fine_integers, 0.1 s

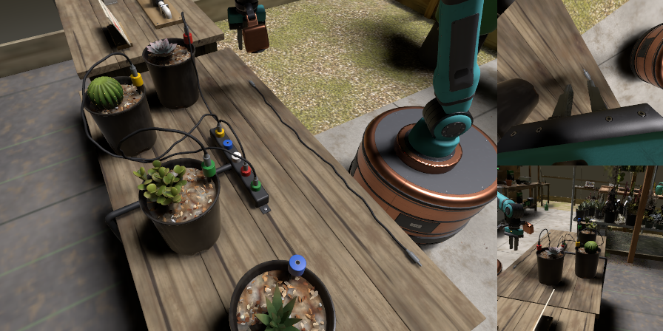R 729 -397 154, -3 -11 -99, -96 30 -1, 28. Camera 1134 459 685, -27 -57 -78, -90 44 -1
72923,-39660,15363,18119,-24607,1070,2795

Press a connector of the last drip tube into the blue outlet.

71947,-37812,9627,18717,-21611,3469,2795
